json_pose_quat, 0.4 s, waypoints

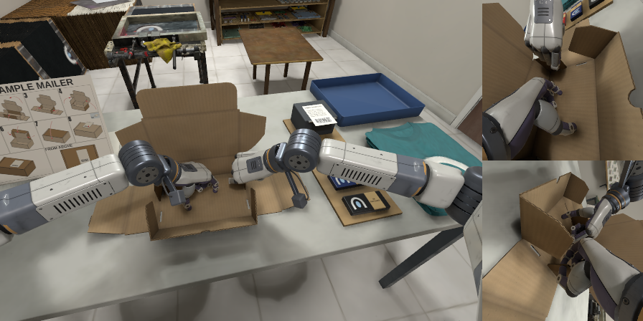R 540 -114 37, 51 -1 -86, 3 100 0, 0, tips 18 40 105, 19 54 108, 6 45 62, -10 43 56, -22 42 51. L 517 12 17, 0 1 -100, -47 88 1, 47, tips 17 -6 125, 15 -93 125, 6 -44 74, -10 -40 66, -21 -39 60. Base. Head -12 46. Camera 126 -17 552, 68 -14 -72, -21 -98 0
{"right": {"position": [0.540, -0.114, 0.037], "rotation": [0.264, 0.014, 0.964, -0.001], "gripper": 0.000, "thumb": [0.018, 0.040, 0.105], "index": [0.019, 0.054, 0.108], "middle": [0.006, 0.045, 0.062], "ring": [-0.010, 0.043, 0.056], "little": [-0.022, 0.042, 0.051]}, "left": {"position": [0.517, 0.012, 0.017], "rotation": [0.001, 0.241, -0.971, -0.004], "gripper": 0.047, "thumb": [0.017, -0.006, 0.125], "index": [0.015, -0.093, 0.125], "middle": [0.006, -0.044, 0.074], "ring": [-0.010, -0.040, 0.066], "little": [-0.021, -0.039, 0.060]}, "base": [0.000, 0.000, 0.000], "head": [-0.209, 0.803]}

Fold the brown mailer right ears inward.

{"right": {"position": [0.541, -0.114, 0.030], "rotation": [0.259, 0.014, 0.966, -0.004], "thumb": [0.021, 0.060, 0.092], "index": [0.023, 0.035, 0.094], "ring": [-0.011, 0.043, 0.055], "little": [-0.022, 0.042, 0.050]}, "left": {"position": [0.514, 0.028, 0.094], "rotation": [0.012, 0.312, -0.950, 0.008], "gripper": 0.052, "thumb": [0.015, -0.001, 0.124], "ring": [-0.010, -0.040, 0.065], "little": [-0.021, -0.039, 0.059]}}
